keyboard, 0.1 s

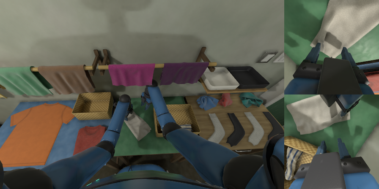R 20 741 467, -20 97 -14, -58 0 81, 40. L -112 813 426, 1 100 1, -41 2 -91, 72. Base. Head -3 52. Camera 1624, 0 78 62, 100 0 0

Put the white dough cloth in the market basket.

L> r4 s1 q1 x3
